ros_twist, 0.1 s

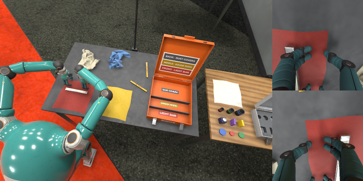R 570 -77 21, -1 0 -100, -100 -2 1, 31, tips 0 -24 145, 12 24 146, -12 23 147. L 570 84 21, 0 -1 -100, 100 1 0, 31, tips 0 25 145, 12 -23 146, -12 -23 146. Base. Camera 38 -569 1124, 46 5 -89, 19 -98 5

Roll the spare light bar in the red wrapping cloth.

right_twist: {linear: {x: -0.001, y: 0.000, z: -0.011}, angular: {x: 0.00, y: 0.00, z: 0.00}}
right_gripper: {position: 0.032}
right_thumb: {thumb_x: 0.000, thumb_y: 0.000, thumb_z: 0.000}
right_index: {index_x: 0.000, index_y: 0.000, index_z: 0.000}
right_middle: {middle_x: 0.000, middle_y: 0.000, middle_z: 0.000}
left_twist: {linear: {x: -0.001, y: -0.001, z: -0.012}, angular: {x: 0.00, y: 0.00, z: 0.00}}
left_gripper: {position: 0.031}
left_thumb: {thumb_x: 0.000, thumb_y: 0.000, thumb_z: 0.000}
left_index: {index_x: 0.000, index_y: 0.000, index_z: 0.000}
left_middle: {middle_x: 0.000, middle_y: 0.000, middle_z: 0.000}
cmd_vel: {linear: {x: 0.000, y: 0.000}, angular: {z: 0.00}}
